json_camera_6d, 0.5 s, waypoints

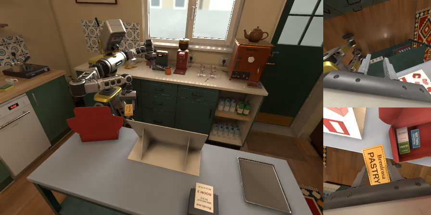R -229 8 1099, 0 95 33, -99 5 -15, 54. L -90 -374 1453, 11 92 38, 71 20 -68, 36. Base. Camera 800, 3 -84 -54
{"right": {"position": [-0.229, 0.008, 1.099], "rotation": [0.156, 0.321, -0.934, -0.988, 0.055, -0.146], "gripper": 0.054}, "left": {"position": [-0.090, -0.374, 1.453], "rotation": [0.701, -0.341, 0.627, 0.706, 0.201, -0.679], "gripper": 0.036}, "base": [0.000, 0.000, 0.000]}

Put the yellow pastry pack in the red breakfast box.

{"right": {"position": [-0.229, 0.008, 1.099], "rotation": [0.156, 0.321, -0.934, -0.988, 0.054, -0.147], "gripper": 0.052}, "left": {"position": [-0.089, -0.374, 1.453], "rotation": [0.701, -0.340, 0.627, 0.706, 0.202, -0.679], "gripper": 0.036}, "base": [-0.072, 0.000, 0.000]}
